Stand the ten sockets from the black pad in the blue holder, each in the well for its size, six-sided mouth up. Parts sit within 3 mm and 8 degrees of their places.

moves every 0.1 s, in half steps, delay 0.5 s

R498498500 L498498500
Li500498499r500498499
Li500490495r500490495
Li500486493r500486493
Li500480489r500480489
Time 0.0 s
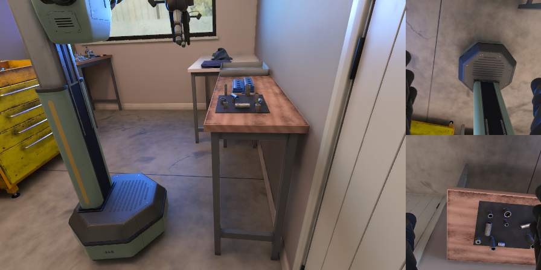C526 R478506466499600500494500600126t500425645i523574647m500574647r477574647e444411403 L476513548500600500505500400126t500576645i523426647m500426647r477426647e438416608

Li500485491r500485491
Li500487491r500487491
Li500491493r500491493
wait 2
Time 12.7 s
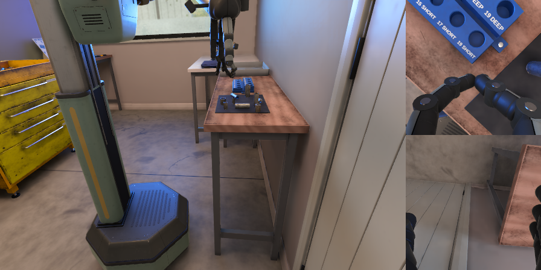C526 R513515404499600500494500600126t500425645i523574647m500574647r477574647e465423351 L535553544530593520555500416000t500510644i523409638m500496646r477407637e486446585

L440434498e471434503
L445442499e471444505
L454454498e475456504
L464468498e482462497
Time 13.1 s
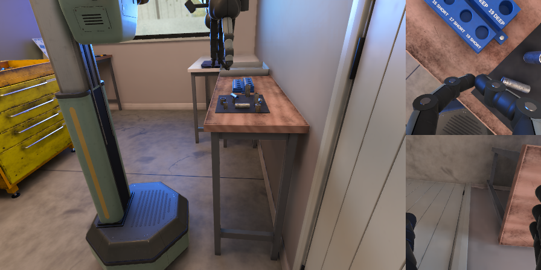C526 R513515404499600500494500600126t500425645i523574647m500574647r477574647e465423351 L528542544530593520555500416000t500510644i523409638m500496646r477407637e482440589

L476480500e489472494
L488492500e494484497
Le498494498
hold
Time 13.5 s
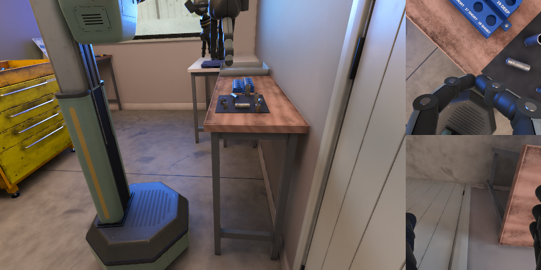C526 R513515404499600500494500600126t500425645i523574647m500574647r477574647e465423351 L516528543531593520555500416000t500510644i523409638m500496646r477407637e475427591

L498498502
L496496501
L493488495m500503499
L491480484498500500500
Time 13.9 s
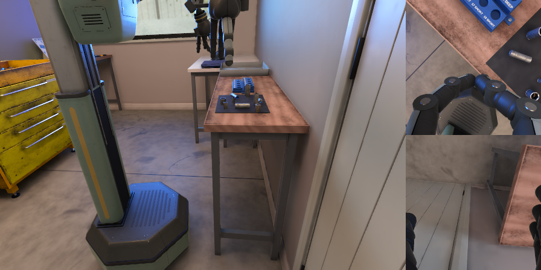C526 R513515404499600500494500600126t500425645i523574647m500574647r477574647e465423351 L511523543530593520555500416000t500510644i523409638m500496646r477407637e472421590

L484482463498500502500
L475488443497500504500m500503498
L468496427497500506500e538476435
L467504423497500506500e532462418
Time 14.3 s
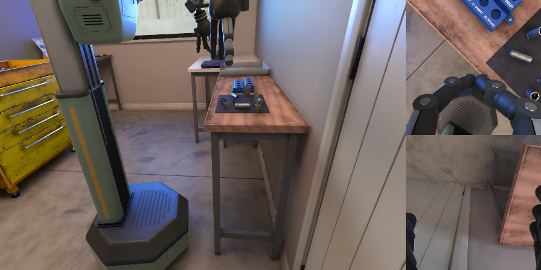C526 R513515404499600500494500600126t500425645i523574647m500574647r477574647e465423351 L510523543530593520555500416000t500510644i523409638m500496646r477407637e471421590

L467510431497500504500e530468420
L473512447497500504500m500503499e526490442
L480510462
L488510478498500502500
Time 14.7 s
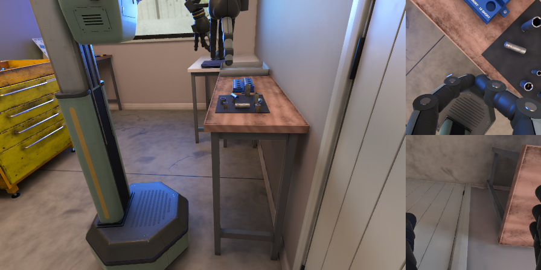C526 R513515404499600500494500600126t500425645i523574647m500574647r477574647e465423351 L507520536529594518555500416000t500510644i523409638m500496646r477407637e474417585

L493504491
L496500499
hold
hold
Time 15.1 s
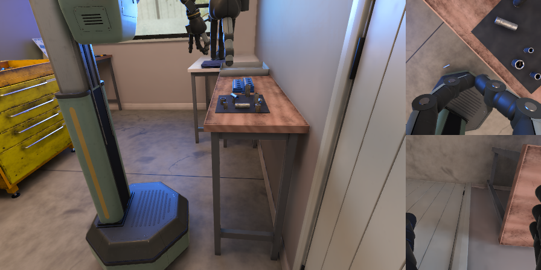C526 R513515403499600500494500600126t500425645i523574647m500574647r477574647e465423351 L501522521526595517555500416000t500510644i523409638m500495646r477407637e481411569

hold
B495502500
B486506500
B475510500
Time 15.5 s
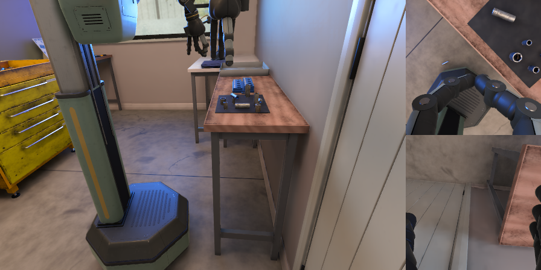C526 R513515404499600500494500600126t500425645i523574647m500574647r477574647e465423351 L499523517525595516555500416000t500510644i523409638m500495646r477407637e483412565

L489496504 B466513500
B458516500
B450520500
B444522500
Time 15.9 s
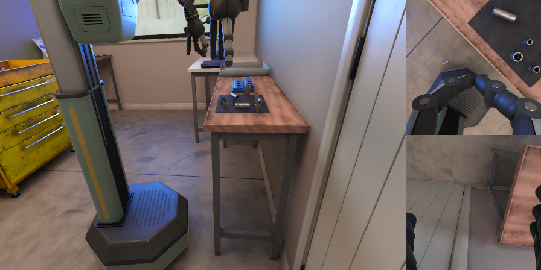C526 R513516404499600500494500600126t500425645i523574647m500574647r477574647e465423351 L499523518525596516555500416000t500510644i523409638m500495646r477407637e482412565

B441523501
B438524501
B438524500
Lm500504498 B437524500
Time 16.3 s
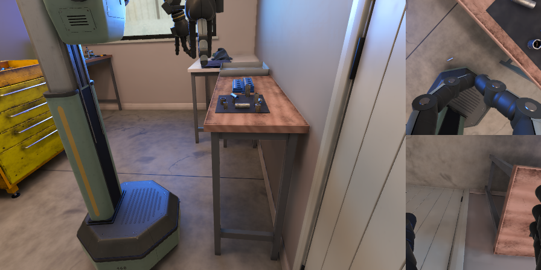C526 R496515409499600500494500600126t500425645i523574647m500574647r477574647e450423356 L482523523525595516555500416000t500510644i523409638m500495646r477407637e468412570

B440524500
B445522500
Lm500504499 B452519500
B458516501
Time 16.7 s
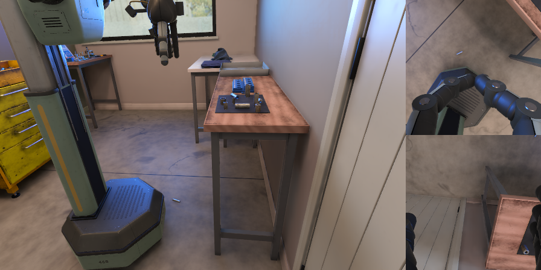C526 R470515418499600500494500600126t500425645i523574647m500574647r477574647e425423365 L455523532525595516555500416000t500510644i523409638m500495646r477407637e442412579

B466514500
B476510500
B486506500
hold
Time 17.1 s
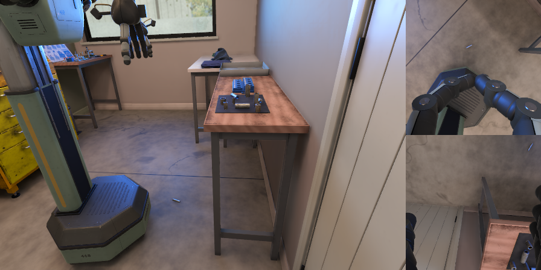C526 R443515427500600500494500600126t500425645i523574647m500574647r477574647e399423373 L429523541525595516555500416000t500510644i523409638m500496646r477407637e416412587

hold
B500500500
R496500499 L498500500
R491502503e500508500 L491504503e500508500
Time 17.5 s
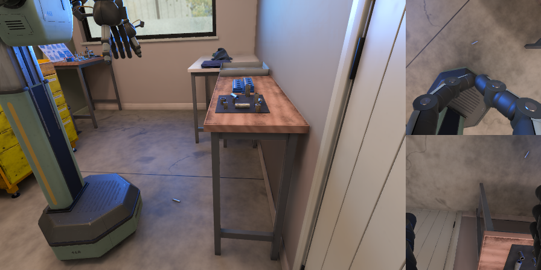C526 R430515432499600500494500600126t500425645i523574647m500574647r477574647e384423379 L416523545525595516555500416000t500510644i523409638m500496646r477407637e400412593

R491508503e502514502 L491510503m500503498e500516500
R497518504e504520503 L496520501e500524502
R500526502e504526503 L502526502e500528502
R500532500e504532503 L502532502e500534502
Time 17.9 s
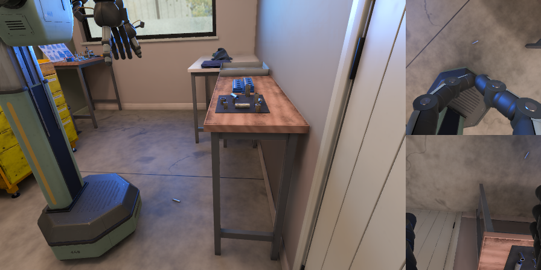C526 R431516431499600500494500600126t500425645i523574647m500574647r477574647e382423379 L417524545525596516555500416000t500510644i523409638m500496646r477407637e399412593

R500536502e504538503 L498536502e502540500
R498542502e504542503 L496544501e504546499
R496548501e506546501 L496550501e507550497
R496548501e506546501 L498550502e506550499
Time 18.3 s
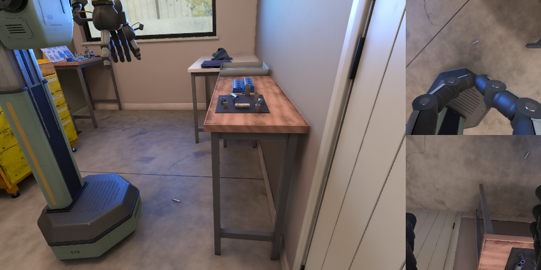C526 R429519432499600500494500600126t500425645i523574647m500574647r477574647e382426379 L415527545525595516555500416000t500510644i523409638m500496646r477407637e399415593

R498542502e504542503 L500542500e502544500
R500540502e502540502 L498538500e500542500
R498540502e502542502 L498540502e500544502
R498538502e502542502 L498540502e500544502
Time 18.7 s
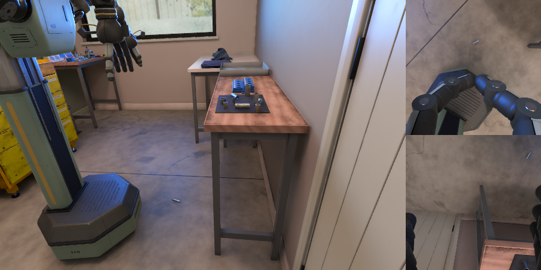C526 R430528432499600500494500600126t500425645i523574647m500574647r477574647e382434379 L415536545525595516555500416000t500510644i523409638m500495646r477407637e399423593

R498542502e504544503 L498544502e502546500
R498540502e504542503 L498540502e500544500
R498540502e504542503 L498540502e500544502
R498542502e504544503 L498542502e502544502
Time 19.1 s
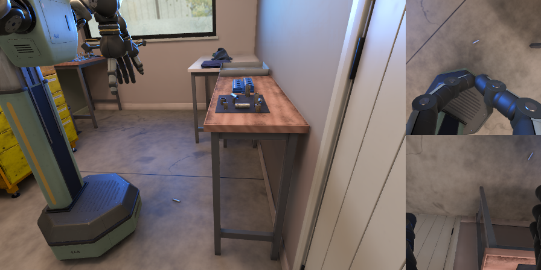C526 R430538432499600500494500600126t500425645i523574647m500574647r477574647e382443379 L415546545525595516555500416000t500510644i523409638m500495646r477407637e400433593

R498540502e504542503 L498540502e502542500
R498538502e502540502 L498540502e500542500
R498538502e502542502 L498540502e500544500
R498540502e502542502 L498540502e500544502
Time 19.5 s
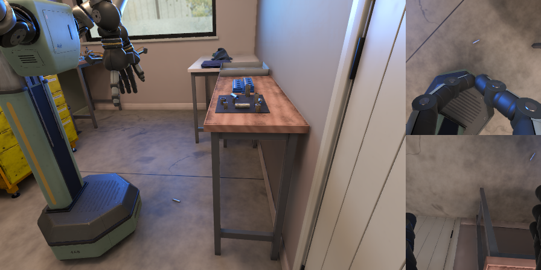C526 R430547432499600500494500600126t500425645i523574647m500574647r477574647e382453379 L416555545525595516555500416000t500510644i523409638m500495646r477407637e400442593

R498542500e504542503 L498542502e502544500
R498536500e502540502 L498538502e500540500
R498538502e504540503 L498540500e502542500
R498538502e504540503 L498540500e502544500
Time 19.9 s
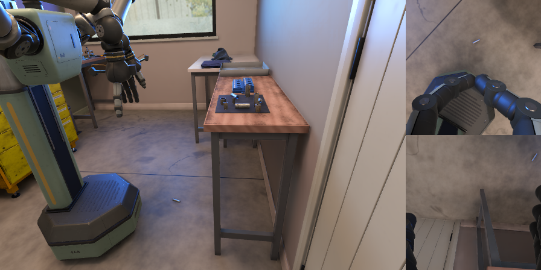C526 R430556432499600500494500600126t500425645i523574647m500574647r477574647e382462379 L416564545525595516555500416000t500510644i523409638m500495646r477407637e400451593

R498538502e504540503 L498540502e500542502
R500538502e502542502 L498538502e500542502
R498542502e504544503 L498540502e500544502
R498540502e502542502 L500540502e500544502
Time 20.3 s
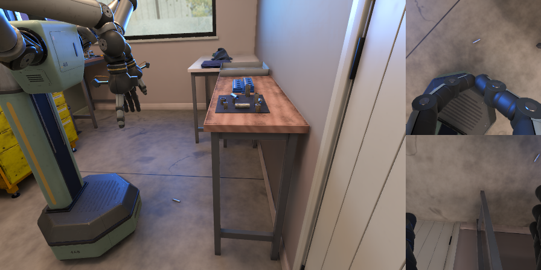C526 R430565432499600500494500600126t500425645i523574647m500574647r477574647e382471379 L415573545525595516555500416000t500510644i523409638m500495646r477407637e400460593

R498542502e502544502 L500544502e502546500
R500542502e504544501 L498544502e502546500
R498540500e502542502 L498540500e500542500
R498540500e502542502 L498542500e502544500
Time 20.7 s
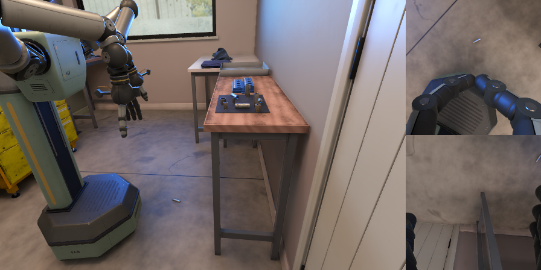C526 R430574432499600500494500600126t500425645i523574647m500574647r477574647e382480379 L415582545525595516555500416000t500510644i523409638m500495646r477407637e400469593

R498542502e504544503 L498542502e502546500
R498540502e504542503 L498540502e502544502
R498538502e502540502 L498540502e500542502
R498540502e502542502 L498540502e500542500
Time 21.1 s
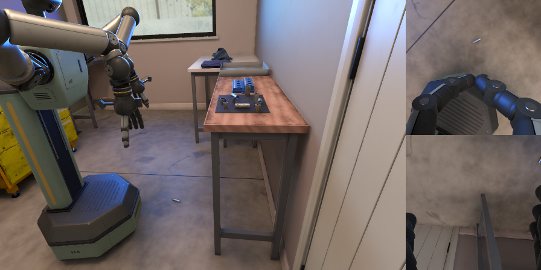C526 R430584432499600500494500600126t500425645i523574647m500574647r477574647e383490379 L415592546525595516555500416000t500510644i523409638m500495646r477407637e400479593

R498540502e504542503 L500540502e500542500
R500540502e502542502 L500540500e502544500
R500538500e502542502 L498540500e500544500
R498542500e502544500 L498544502e502546500
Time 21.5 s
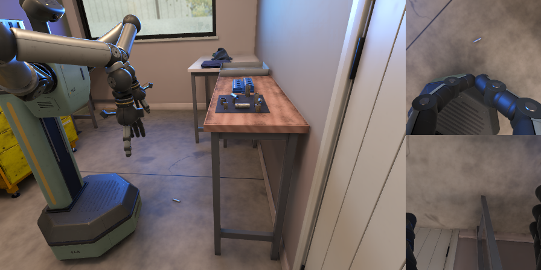C526 R430593432499600500494500600126t500425645i523574647m500574647r477574647e383499379 L415601545525595516555500416000t500510644i523409638m500495646r477407637e400488593

R498538502e502542500 L498540502e500542502
R498536502e502540502 L498536502e498540502
R498532502e500538502 L498532502e495538503
R498526502e500534502 L500528500e495534503
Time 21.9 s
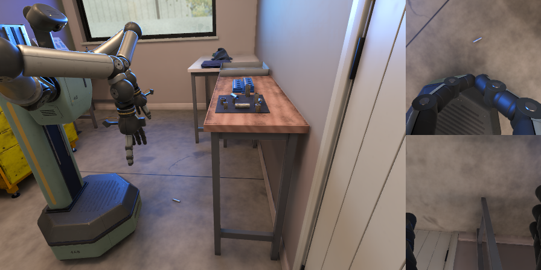C526 R430602432499600500494500600126t500425645i523574647m500574647r477574647e382508379 L416610545525595516555500416000t500510644i523409638m500495646r477407637e400497593

R498522502e502526502 L498522500e498528502
R500516502e502516502 L498516500e500518500
Re504508503 L498508502e502510500
R498502500
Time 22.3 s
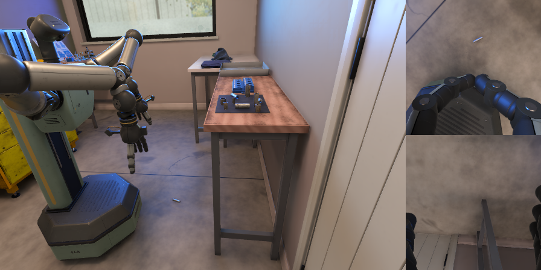C526 R430611432499600500494500600126t500425645i523574647m500574647r477574647e382517379 L415619546525595516555500416000t500510644i523409638m500495646r477407637e399506593

hold
hold
hold
L500502502
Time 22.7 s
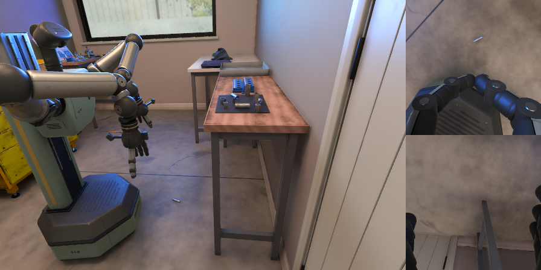C526 R430615432499600500494500600126t500425645i523574647m500574647r477574647e382523379 L415623545525595516555500416000t500510644i523409638m500495646r477407637e399512593

R498506502e504508503 L500508502e502510500
R500516502e504518503 L498518500e500520500
R500528502e502528502 L498528500e500530500
R498536502e502536502 L500536500e500538500
R498542500e502544500 L500542502e502546500
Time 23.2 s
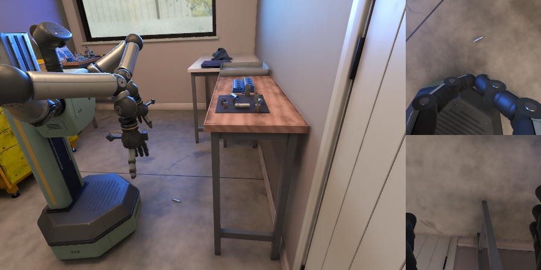C526 R430615432499600500494500600126t500425645i523574647m500574647r477574647e382523379 L415623545525595516555500416000t500510644i523409638m500495646r477407637e399512593

R498550500e504548501 L498552502e506552499
R500552502e506548501 L498552500e507552497
R498548502e504546501 L498548500e504548499
R500540500e502542500 L500542502e502544500
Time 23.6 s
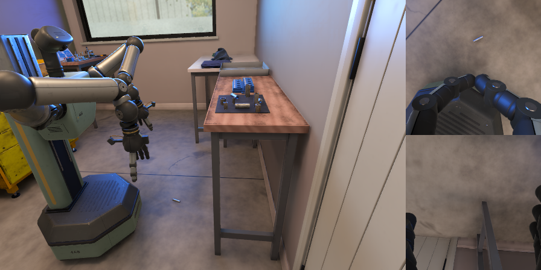C526 R430620432499600500494500600126t500425645i523574647m500574647r477574647e382527379 L415628545525595516555500416000t500510644i523409638m500495646r477407637e399516593

R498536500e502540500 L498538502e500540502
R498538502e502542502 L498540500e500542500
R500540502e502542502 L498540500e500544500
R500542500e502544502 L500542502e502546502
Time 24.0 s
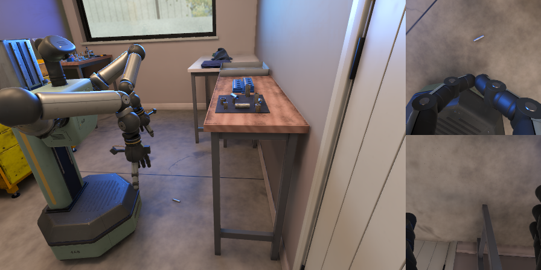C526 R430631432499600500494500600126t500425645i523574647m500574647r477574647e382537379 L415639545525595516555500416000t500510644i523409638m500495646r477407637e400526593

R498540500e502542500 L500540502e500544502
R498540502e502542500 L500542502e500544500
R500540502e502542502 L498542500e502544500
R500542502e502544502 L498542500e502546500
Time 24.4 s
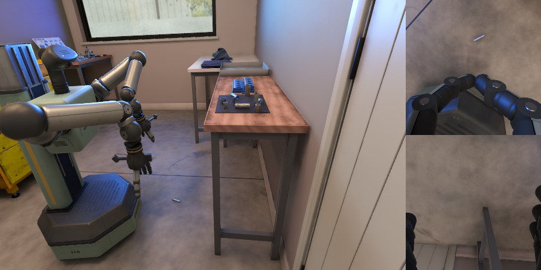C526 R430640432499600500494500600126t500425645i523574647m500574647r477574647e382546379 L415648545525595516555500416000t500510644i523409638m500495646r477407637e400535593

R498542500e502544500 L498540500e500544500
R498540500e502542500 L500540502e500542502
R500538500e502540500 L500540502e502542500
R500536502e502538502 L498538500e500540500
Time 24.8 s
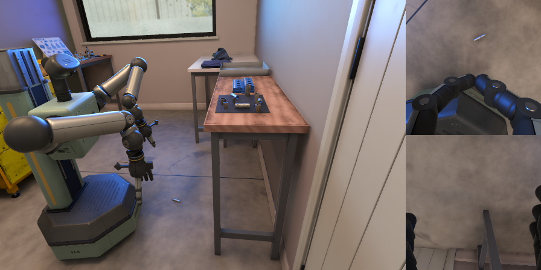C526 R430649432499600500494500600126t500425645i523574647m500574647r477574647e382555379 L415657546525595516555500416000t500510644i523409638m500495646r477407637e400544593

R498540502e502542502 L498540500e500542500
R498540500e502544500 L500542500e500544500
R500538500e502542500 L500540502e500544502
R500530502e500536502 L498532502e495536503
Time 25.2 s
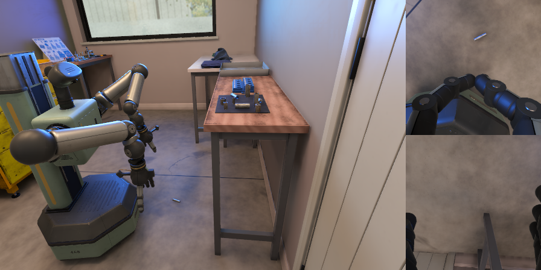C526 R430658432499600500494500600126t500425645i523574647m500574647r477574647e382564379 L415666546525595516555500416000t500510644i523409638m500495646r477407637e400554593

R498522502e498530502 L498522500e493528503
R498512500e500518502 L500512500e498518502
hold
hold
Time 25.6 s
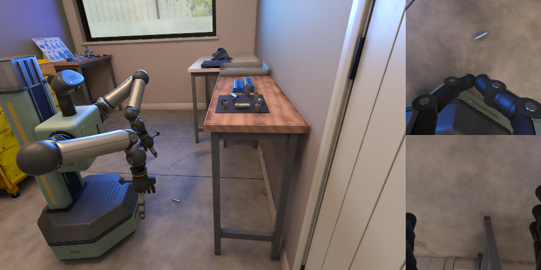C526 R430667432499600500494500600126t500425645i523574647m500574647r477574647e382573379 L415675545525595516555500416000t500510644i523409638m500495646r477407637e400563593

hold
hold
hold
L502512502t500501500i500499500m500500499r500496497
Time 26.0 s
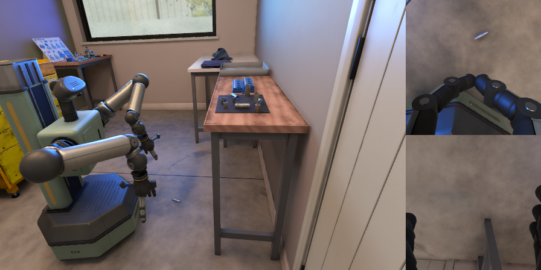C526 R430671432499600500494500600126t500425645i523574647m500574647r477574647e382580379 L415679545525595516555500416000t500510644i523409638m500495646r477407637e399568593

L508526503500502498500t500517502i500495497m500483503
L513544504503504496500t500535502i500491494m500462503r500496497
L517556507503504496500t500538501i500490492m500456501r500496496
L521566508503504496500t500530498r500496496
L521572508503504494500t500518498
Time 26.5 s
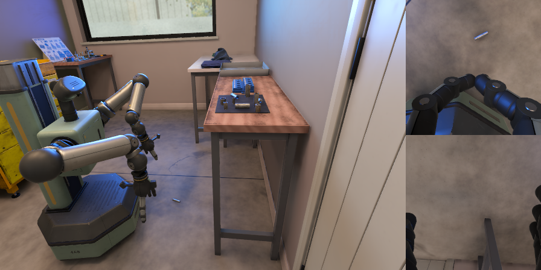C526 R430671432499600500494500600126t500425645i523574647m500574647r477574647e382579379 L416680546525595516555500416000t500510644i523409638m500495646r477407637e399568593

L521574508501504494500t500509498m500494498r500494495e529554483
L523576508501506494500t500503499
L523574508503506494500e525568494
L521574508503504494500m500501500e523586508
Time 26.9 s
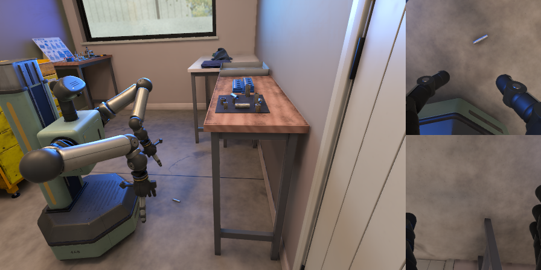C526 R430672432499600500494500600126t500425645i523574647m500574647r477574647e382579379 L419690547527595517553500415063t500540647i523400631m500459649r477403634e404575591

L521576508501504494500e515590517
L521576508501504494500e508592522
L519574507501504496500e505588519
L519572505501504496500e496590524
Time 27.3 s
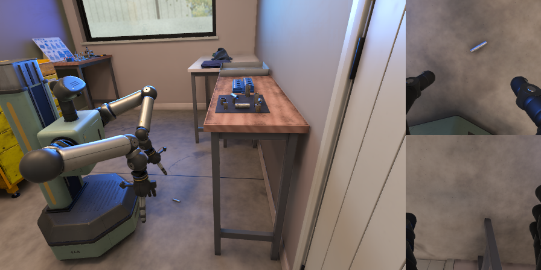C526 R430672432499600500494500600126t500425645i523574647m500574647r477574647e382579379 L424706548531593518550500413085t500552645i523397629m500449647r477399631e410587588

L519576505503506494500e492596523
L517572505e489584518
L515566507501504496500e485568514
L513558504e485558514
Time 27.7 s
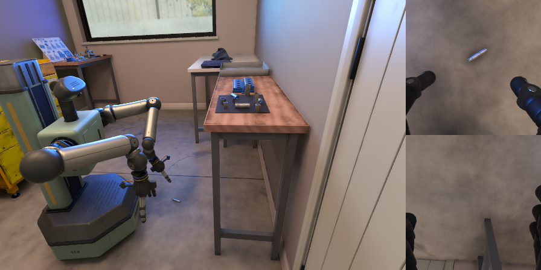C526 R430671432499600500494500600126t500425645i523574647m500574647r477574647e382580379 L429723550535592519547500412084t500551645i523397629m500450647r477398629e414606590

L508540501499502496500e486544508
L502526502
hold
L500502500500500500500
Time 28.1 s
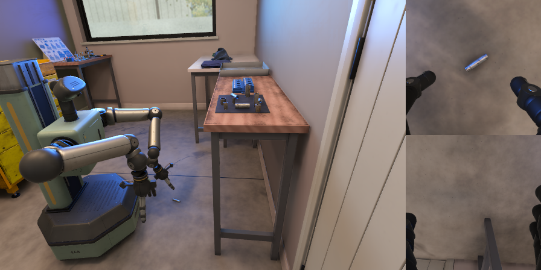C526 R430671432499600500494500600126t500425645i523574647m500574647r477574647e382579379 L433739551537591519545501411084t500552645i523397629m500450647r477398629e412624594

hold
hold
L500498500
hold
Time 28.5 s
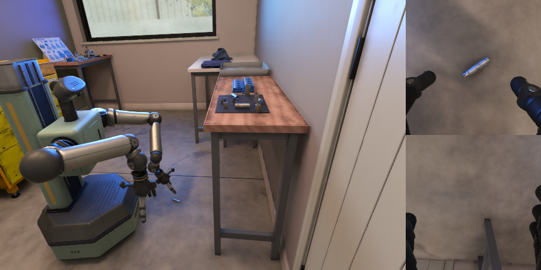C526 R430672432499600500494500600126t500425645i523574647m500574647r477574647e382579379 L435747552539590519544500410084t500552645i523397629m500450647r477398629e410634596

hold
L502498498
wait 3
L502504500497492506500t500497500m500503500
L504512501494480511500t500494501i500501501m500509500r500501500
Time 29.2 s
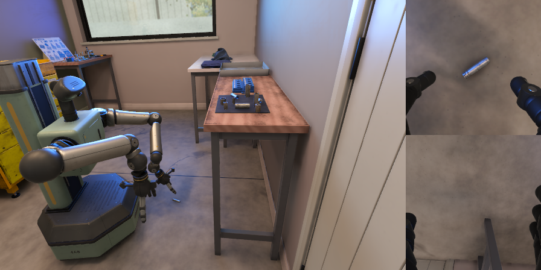C526 R430672432499600500494500600126t500425645i523574647m500574647r477574647e382579379 L435747552539590519543500410084t500552645i523397629m500450647r477398629e410634596

L508524499489466518500t500499500i500501500m500501500r500500499
L512536500482456523500t500498500i500501500m500504500r500500499
L516546501478450525500i500499499m500498500r500498499
L516552503476448524500r500499500
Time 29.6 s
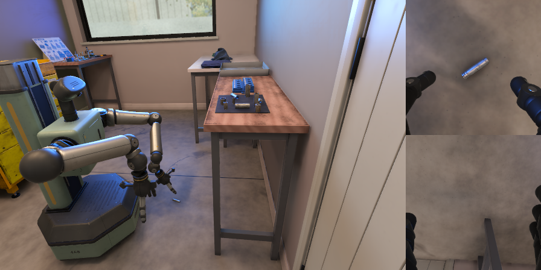C526 R430672432499600500494500600126t500425645i523574647m500574647r477574647e382579379 L435747551539590519544500410083t500552645i523397629m500450647r477398629e410634596

L514554502474450522500i500499500
L512550502475456516500
L508542501482470509500
L504530501489484504500
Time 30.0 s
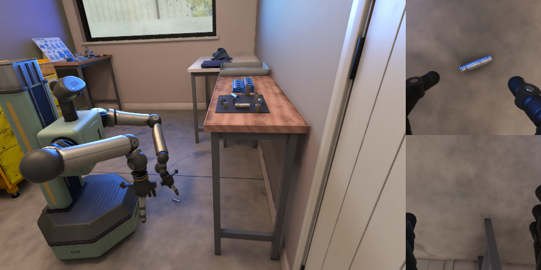C526 R430672432499600500494500600126t500425645i523574647m500574647r477574647e382579379 L437754552520596517566500425076t500549645i523399630m500455647r477398629e409637596

L502516500494492501500
hold
hold
hold
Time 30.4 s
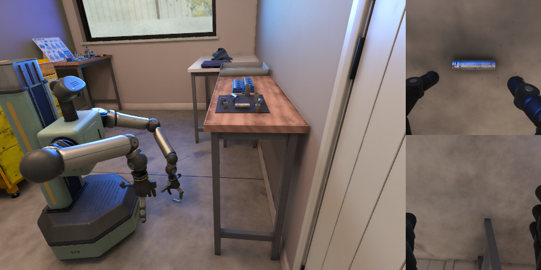C526 R430672432499600500494500600126t500425645i523574647m500574647r477574647e382579379 L440765552502600503588500452077t500548645i523397629m500454647r477397629e406646597

L500508502
L498518502502500500500
L496520501
L498516500
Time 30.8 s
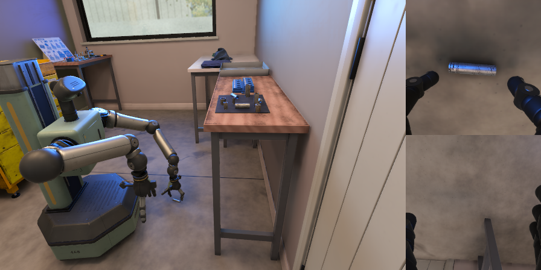C526 R430672432499600500494500600126t500425645i523574647m500574647r477574647e382579379 L440768552500600500590500457077t500548645i523397629m500454647r477397629e404649597

L500510500
hold
hold
hold
L500502502
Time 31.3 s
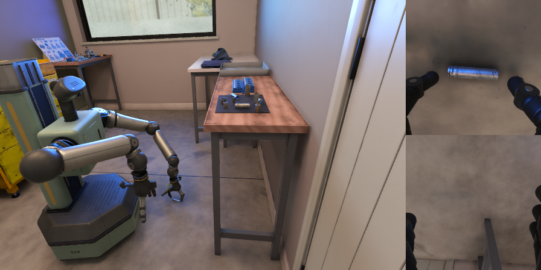C526 R430672432499600500494500600126t500425645i523574647m500574647r477574647e382579379 L440772552500600500590500457077t500548645i523397629m500454647r477397629e404651595

L500506500
L500508500
L500508500
L498508500
L498508500
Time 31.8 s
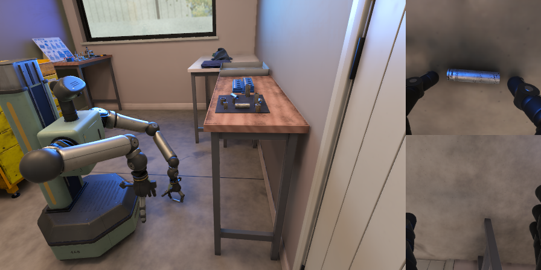C526 R430672432499600500494500600126t500425645i523574647m500574647r477574647e382579379 L440773552500600500590500457077t500548645i523397629m500454647r477397629e404652595

L500508500
L500498500
Lt500501500
hold
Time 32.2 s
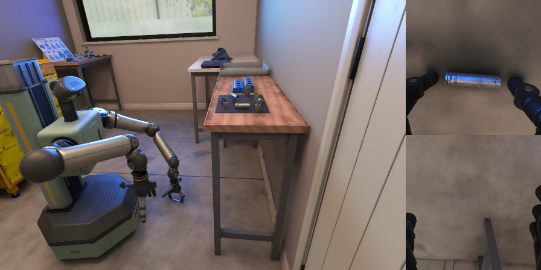C526 R430672432499600500494500600126t500425645i523574647m500574647r477574647e382579379 L440775552500600500590500457077t500548645i523397629m500454647r477397629e404653594

hold
hold
hold
Lt500499500m500502500
